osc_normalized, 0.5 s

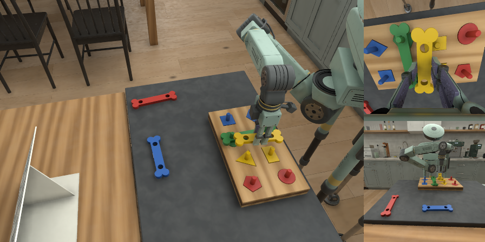R 440 188 107, 0 -1 -100, -30 95 -1, 31. Base. Camera 555 789 822, 15 -64 -75, -98 -22 -1

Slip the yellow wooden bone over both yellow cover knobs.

[-0.079, 0.188, -0.052, 0.015, -0.004, 0.177, 0.64, 0.000, 0.000, 0.000]
